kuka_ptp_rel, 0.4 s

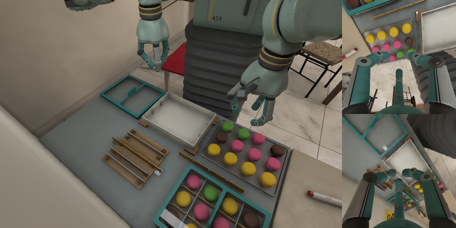R joints 92 43 -75 131 -123 127 127, 364 -173 230, -1 0 -100, -13 99 0, 17, tips 0 -16 146, 15 9 146, -14 8 146. L joints 97 36 -89 115 -120 113 -44, 436 140 203, 0 0 -100, 7 -100 0, 47, tips 0 32 147, 27 -16 147, -28 -16 147. Torso joints 464. Base. Camera 801 77 553, -60 -28 -75, -40 92 -2

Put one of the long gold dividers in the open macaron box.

R: PTP_REL {A1 -1.11, A2 -1.47, A3 -6.62, A4 -9.32, A5 -2.42, A6 -7.07, A7 -20.30}
R: GRIP(15.6)
R: SET_thumb({thumb_x 0.0, thumb_y -4.7, thumb_z 3.0})
R: SET_index({index_x 4.6, index_y 2.1, index_z 3.6})
R: SET_middle({middle_x -5.4, middle_y 3.0, middle_z 3.6})
L: PTP_REL {A1 -6.37, A2 8.50, A3 -2.45, A4 1.89, A5 -4.96, A6 -5.44, A7 3.24}
L: GRIP(47.4)
